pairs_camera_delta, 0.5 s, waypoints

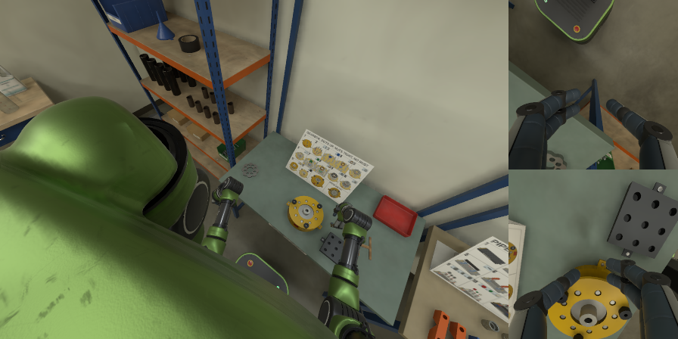R 422 261 888, 0 54 84, -28 81 -52, 35, tips 0 -26 145, 12 25 147, -12 25 147. L -167 196 949, 0 54 84, -100 -4 3, 35, tips 0 26 146, 12 -25 147, -12 -25 147. Base. Head 38 57. Camera 1831, 0 -54 -84

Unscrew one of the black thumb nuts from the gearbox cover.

R: position x=-2 y=+0 z=-1 rotation rx=+0.1 ry=+0.0 rz=+0.0 grip=+1 thumb thumb_x=+0 thumb_y=+0 thumb_z=+0 index index_x=+0 index_y=+0 index_z=+0 middle middle_x=+0 middle_y=+0 middle_z=+0 | L: position x=-1 y=+0 z=+0 rotation rx=+0.1 ry=+0.0 rz=+0.0 grip=-1 thumb thumb_x=+0 thumb_y=+0 thumb_z=+0 index index_x=+0 index_y=+0 index_z=+0 middle middle_x=+0 middle_y=+0 middle_z=+0 | base forward=+34 left=+24 turn_left=+7.8
